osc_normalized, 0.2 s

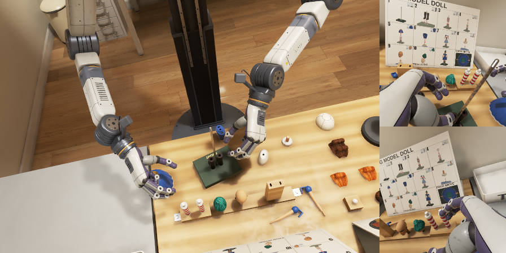R 503 -165 121, 19 81 -56, 97 -23 0, 62, tips 15 9 125, 24 86 125, 6 87 125, -10 40 66, -22 39 60. L 448 19 124, 8 -72 -68, -99 -13 2, 32, tips 15 -24 125, 24 -70 125, 7 -70 125, -10 -41 66, -22 -39 59. Base. Camera 855 -56 861, -57 -3 -82, 16 97 -15

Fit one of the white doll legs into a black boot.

[0.205, -0.086, -0.057, 0.015, -0.013, 0.036, 0.18, 0.000, 0.046, 0.000, 0.000, -0.046, 0.000, 0.000, -0.046, 0.000, 0.000, 0.000, 0.000, 0.000, 0.000, 0.000, 0.127, 0.185, 0.085, -0.090, -0.032, 0.093, 0.33, 0.000, 0.000, 0.000, 0.000, 0.000, 0.000, 0.000, 0.000, 0.000, 0.000, 0.000, 0.000, 0.000, 0.000, 0.000, 0.000, 0.000, 0.000]
